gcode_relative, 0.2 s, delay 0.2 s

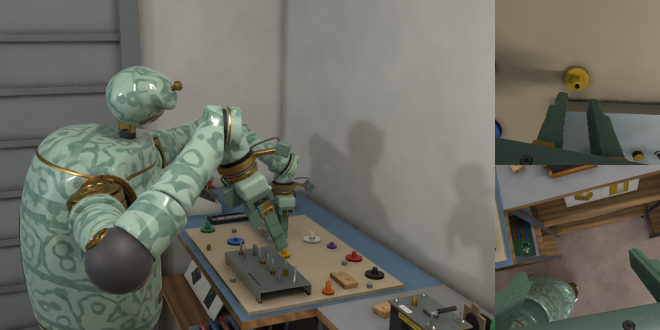R 399 -293 316, 39 14 -91, 34 -94 0, 110. L 466 306 87, 0 -1 -100, 18 -98 1, 23. Base. Camera 361 -1271 680, 0 97 -24, 100 0 0

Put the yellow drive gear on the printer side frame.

T2 G91 G1 X0.4 Y-0.1 Z-0.3
